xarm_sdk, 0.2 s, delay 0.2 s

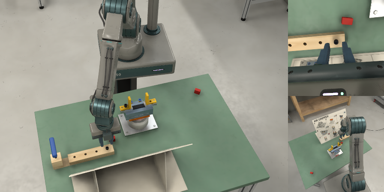R 554 -163 70, 0 0 -100, -12 99 0, 28. Base. Camera 1357 -195 1292, -63 14 -76, 19 98 3
arm.set_servo_cartesian([554.4, -163.4, 69.6, 180.0, 0.3, -173.2])
arm.set_gripper_position(216)
base.move(0.0, 0.0, 0.0)

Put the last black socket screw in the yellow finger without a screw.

arm.set_servo_cartesian([555.8, -164.1, 46.3, 180.0, 0.3, -173.1])
